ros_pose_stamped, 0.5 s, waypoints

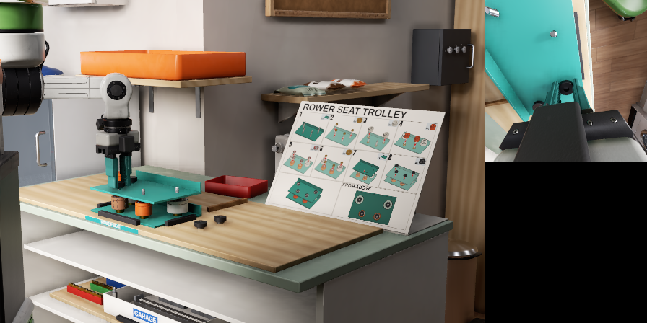R 674 -175 92, 0 0 -100, -65 76 0, 27. Base. Camera -1092 -309 449, 98 -9 -17, -9 -100 0
pose: {position: {x: 0.6743, y: -0.1748, z: 0.0925}, orientation: {x: 0.348, y: -0.938, z: 0.000, w: 0.001}}
gripper: {position: 0.0268}
base: {forward: 0.0000, left: 0.0000, turn_left: 0.000}

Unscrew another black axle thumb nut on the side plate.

pose: {position: {x: 0.6744, y: -0.1748, z: 0.0931}, orientation: {x: 0.802, y: -0.598, z: 0.001, w: 0.000}}
gripper: {position: 0.0148}
base: {forward: -0.0001, left: -0.0004, turn_left: 0.001}
